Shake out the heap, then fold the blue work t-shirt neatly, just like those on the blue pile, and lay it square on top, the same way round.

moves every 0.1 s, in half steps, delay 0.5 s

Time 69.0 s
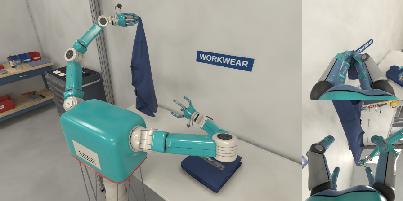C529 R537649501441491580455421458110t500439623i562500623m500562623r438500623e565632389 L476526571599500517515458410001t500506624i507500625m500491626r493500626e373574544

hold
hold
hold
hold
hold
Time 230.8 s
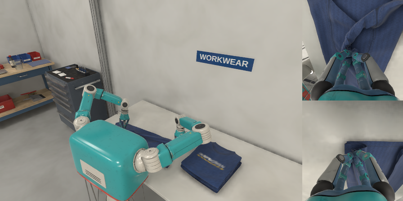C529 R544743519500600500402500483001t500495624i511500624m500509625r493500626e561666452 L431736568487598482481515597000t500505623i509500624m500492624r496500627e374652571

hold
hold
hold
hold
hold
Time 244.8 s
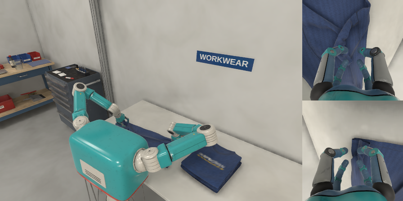C529 R543735517529586541407536490035t500476623i524500623m500524623r476500623e565659440 L433728570525590536482467593035t500524623i524500623m500476623r476500623e358644565

R503476503494500505500 L501486517491504508500
R502486501495500503500 L499492510494502505500
R501492498 L499494504
L500496500
hold
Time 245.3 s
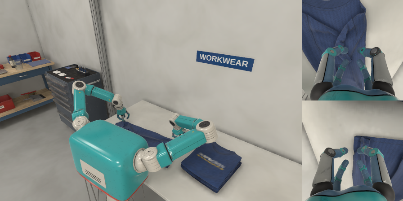C529 R544725518522592532405527487035t500476623i524500623m500524623r476500623e563653440 L433720577514597520491481598035t500524623i524500623m500476623r476500623e359640563

R498498499
Rt500496500i504500500m500504500r496500500 Lt500504500i505500500m500496500r496500500
R499498502t500488500i512500500m500512500r488500500 L501498502t500513500i513500500m500488500r487500500
R500500506t500480500i520500500m500520500r480500500 L507500506t500520500i521500500m500480500r480500500
R499502516t500476500i525500500m500525500r475500500 L514502510502498499500t500525500i525500500m500475500r475500500e518496503
R499504523t500479500i523500500m500523500r477500500 L521506515503498497500t500521500i522500500m500478500r478500500
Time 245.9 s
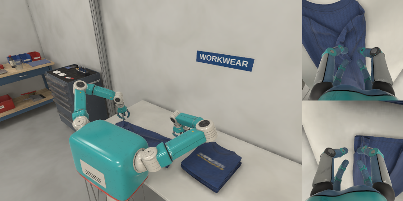C529 R544722518520594528404525486035t500476623i524500623m500524623r476500623e563651440 L433718579510598515494486599035t500524623i524500623m500476623r476500623e361640563

R500508529499500502500i515500499r485500499 L528510519503496497500
R500512534 L529514523503496497500
R502514536 L530516524504496495500
R500516534500500500500 L529518521504494495500
R500516529498500501500 L525520520506494495500m500499500
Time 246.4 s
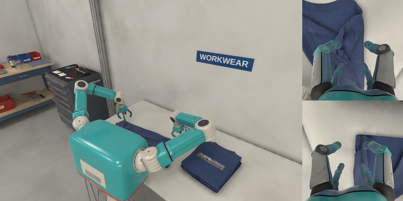C529 R544723521520594528404525486080t500452624i546500624m500546624r454500624e562652442 L435719581511598516493485599081t500548624i546500624m500454624r454500624e362639564

R499516525 L524520518506496495500
R500518521 L521522515504496495500
R501520517500500500500 L516524511504494495500
R500522515 L512524510506496495500
R499522510499500502500 L508526507504496495500
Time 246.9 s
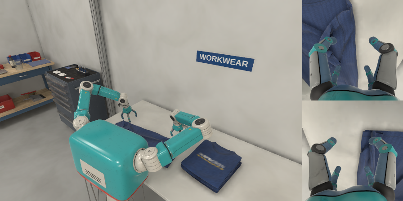C529 R545727530519594527404523486100t500444624i557500623m500556623r444500623e560655450 L443724588514597519488483598099t500557624i556500623m500444623r444500623e370642567

R499524504 L505526504503496497500e516508503
R500524500 L502528501503496497500
R501526498 L501528498
R498526499e498510506 L499530498
R498524499 L498528499
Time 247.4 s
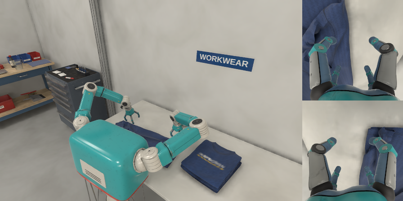C529 R545734535518595526404522485100t500444624i557500623m500557623r444500623e558660456 L448731592517596524483479596100t500557623i556500623m500444623r444500623e376646569

R498518499 L498522499
R499514498 L499514498
R499506498 L501506498
R499502498
L498500499
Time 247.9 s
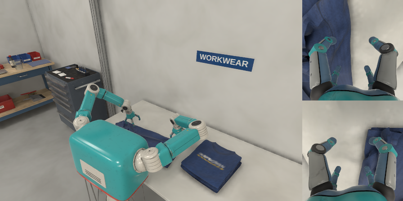C529 R545741536517595526403522485100t500444624i557500623m500557623r444500623e558664458 L449740592518595525481478596100t500557623i556500623m500444623r444500623e379649570

hold
hold
L497496497
R497496495 L495496494
R496498493 L495496490
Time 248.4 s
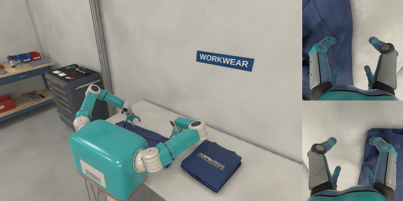C529 R545744536517595526403522485100t500444624i557500623m500557623r444500623e558666458 L449743592518595525480478596100t500557623i556500623m500444623r444500623e380651571

R495498490 L491496487
R492498485 L489498482
R491496483 L485498479
R490496484 L484496478
R488498484498500499500 L484496476
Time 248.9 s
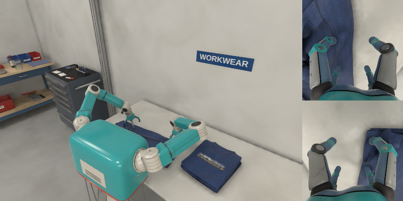C529 R544744535517595526403522485100t500444624i557500623m500557623r444500623e558666458 L449743592518595525481478596100t500557623i556500623m500444623r444500623e380651571

R489498482 L484498476
R489498482 L485498479
R488498484 L484496476e495492496
R488498484 L484496476
R489498482 L484496476
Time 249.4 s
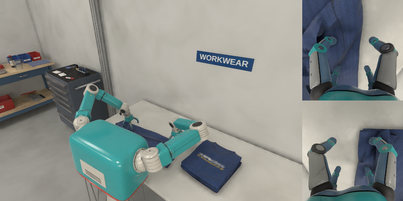C529 R542745532518595526403522485100t500444624i557500623m500557623r444500623e559665456 L445743587518595525481478596100t500557623i556500623m500444623r444500623e377650570

R488498484 L484498478
R488496484 L484498478
R489496482 L484498476501500502500
R489498482 L484496476
R488498484 L484496476500500500500
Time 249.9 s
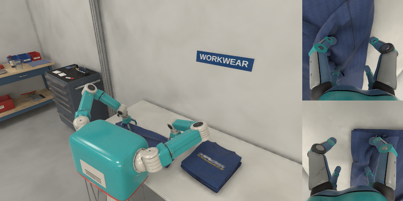C529 R539745527518595525404522485100t500444624i557500623m500557623r444500623e560664455 L441743581518595525481478596100t500557623i556500623m500444623r444500623e374649570

R488498484e501494496 L484496478
R488496484e498490499 L484496478
R488496484 L484496476
R488498484 L485496479
R491496487 L489496482e499496498
